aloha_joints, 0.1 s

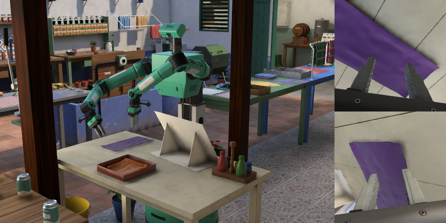R joints 61 36 -74 74 -77 67 31, 657 -142 76, -9 59 -80, -10 -80 -59, 38. L joints 108 15 -128 104 101 -51 11, 530 30 145, 1 -6 -100, 93 36 -1, 47. Torso joints 700. Base. Camera 2434 1944 887, -74 -63 -24, -65 76 -1
[1.878, 0.259, -2.233, 1.808, 1.760, -0.894, 0.191, 0.43, 1.071, 0.626, -1.298, 1.297, -1.337, 1.167, 0.537, 0.34, 0.700, 0.000, 0.000, 0.000]

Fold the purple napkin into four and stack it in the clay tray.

[1.861, 0.259, -2.235, 1.801, 1.742, -0.885, 0.153, 0.43, 1.091, 0.667, -1.338, 1.408, -1.417, 1.113, 0.787, 0.34, 0.700, 0.000, 0.000, 0.000]
